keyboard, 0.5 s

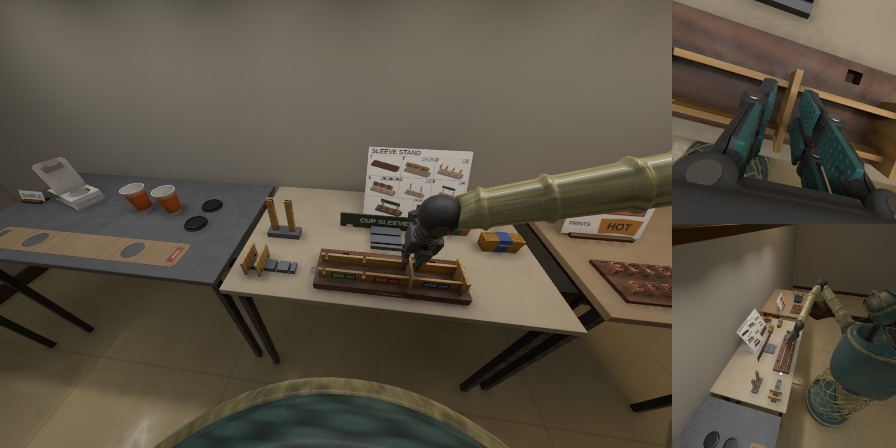R 224 515 434, 3 95 30, 99 1 -12, 24. Base. Camera 1443, 0 66 75, 100 0 0

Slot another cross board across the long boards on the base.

> a101 r10 w15 z8
